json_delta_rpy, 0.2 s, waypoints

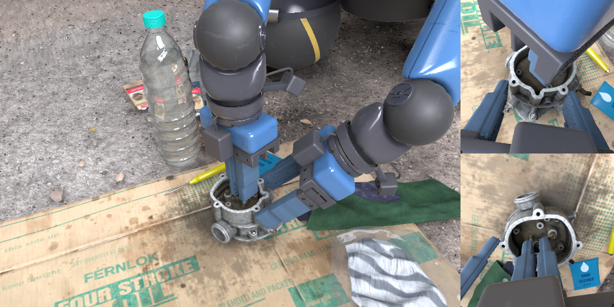R 600 -77 70, 1 0 -100, -35 -94 -1, 7. L 594 -41 55, 23 -73 -64, -95 -31 0, 66. Camera 1003 143 491, -68 -40 -62, -44 89 -9

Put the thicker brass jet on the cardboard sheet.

{"right": {"position": {"x": -0.2, "y": -1.8, "z": 2.5}, "rotation": {"roll": -0.1, "pitch": 0.6, "yaw": 27.4}, "grip": 0.00}, "left": {"position": {"x": 1.0, "y": 0.3, "z": -0.3}, "rotation": {"roll": 0.2, "pitch": 0.0, "yaw": 0.4}, "grip": 0.60}}
